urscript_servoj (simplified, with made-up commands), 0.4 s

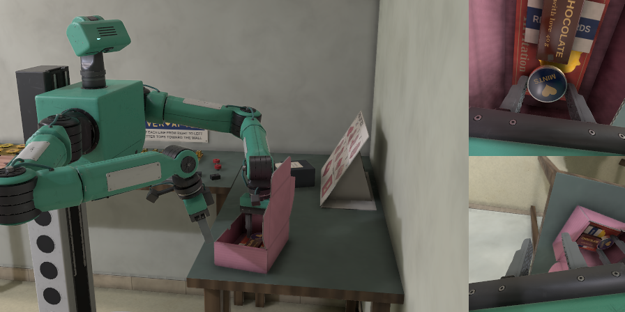R joints 87 75 -87 126 -94 72 -154, 492 -315 147, 23 21 -95, -44 89 9, 44. L joints 81 9 -94 83 -98 82 -23, 583 -61 33, 1 -2 -100, -99 14 -1, 56. Torso joints 592. Base. Camera 843 -1488 714, -22 93 -29, 97 23 -1
right: servoj([1.5128, 1.3120, -1.5211, 2.2036, -1.6434, 1.2587, -2.6895])
right: rq_move(153)
left: servoj([1.4168, 0.1595, -1.6472, 1.4534, -1.7169, 1.4315, -0.4032])
left: rq_move(124)
set_torso([0.592])
set_base([0.000, 0.000, 0.0000])

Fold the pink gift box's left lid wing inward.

left: servoj([1.4129, 0.1579, -1.6487, 1.4475, -1.7139, 1.4320, -0.4079])
left: rq_move(94)
set_base([0.000, 0.000, -0.0001])
